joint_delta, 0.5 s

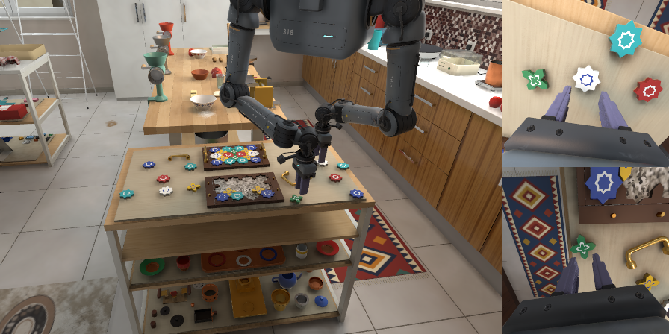R joints 4 11 -71 91 -46 -79 -19, 136 45 62, 0 0 -100, -68 -73 0, 28. L joints 0 14 -129 91 44 -77 39, -150 16 54, 0 0 -100, 72 69 0, 52. Torso joints 607. Base. Camera 1159 368 785, -76 -40 -51, -48 88 2

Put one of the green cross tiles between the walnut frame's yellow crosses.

R516492473477519516500500 B500500500
